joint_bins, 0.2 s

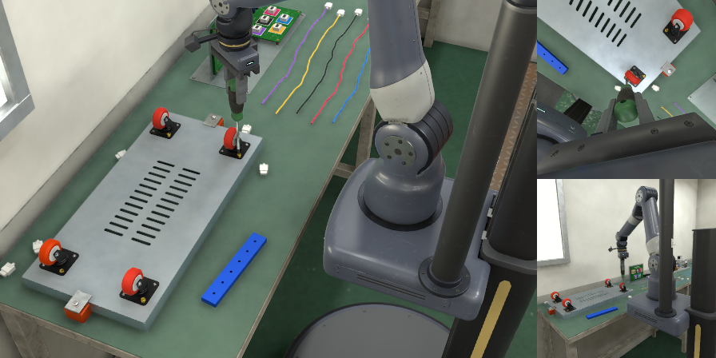R joints 11 23 98 0 59 112, 442 -73 182, 1 0 -100, 83 -55 0, 31. Torso joints 582. Base. Camera -57 944 1049, 27 -66 -70, -92 -39 0

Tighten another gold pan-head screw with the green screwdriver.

128 128 127 128 130 63 49 128 128 128 128
